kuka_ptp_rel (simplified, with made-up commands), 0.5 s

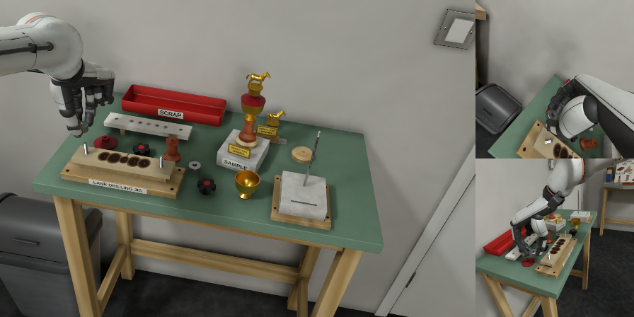R joints -6 15 91 3 42 -32, 724 121 955, 3 1 -100, 95 31 4, 21, tips 22 44 177, 33 86 178, 8 87 178, -14 60 80, -31 59 72. Torso joints 370. Camera 79 -402 1513, 76 18 -62, 31 -94 11

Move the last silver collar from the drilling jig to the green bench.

PTP_REL {A1 -4.58, A2 7.93, A3 -2.93, A4 -11.29, A5 -7.00, A6 21.15}
GRIP(6.6)
